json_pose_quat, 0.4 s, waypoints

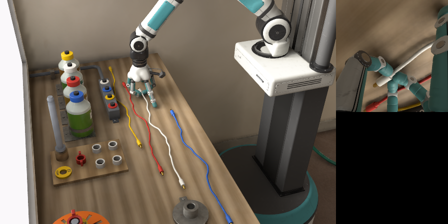R 578 -126 6, 0 0 -100, 100 -1 0, 6, tips 0 -12 132, 102 -33 138, 5 7 132, -7 11 133, -102 -33 139. Base. Camera 909 1335 998, -24 -77 -59, -95 30 0
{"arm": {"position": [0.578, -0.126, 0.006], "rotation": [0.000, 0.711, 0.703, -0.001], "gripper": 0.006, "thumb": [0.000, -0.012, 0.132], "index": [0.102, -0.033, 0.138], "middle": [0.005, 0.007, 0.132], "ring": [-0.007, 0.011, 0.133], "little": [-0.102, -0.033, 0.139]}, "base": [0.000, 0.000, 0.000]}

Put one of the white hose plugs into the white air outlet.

{"arm": {"position": [0.583, -0.128, 0.060], "rotation": [0.017, 0.752, 0.657, 0.053], "gripper": 0.000, "thumb": [0.000, 0.001, 0.122], "index": [0.100, -0.032, 0.140], "middle": [-0.002, -0.002, 0.123], "ring": [0.001, -0.001, 0.123], "little": [-0.100, -0.033, 0.140]}}
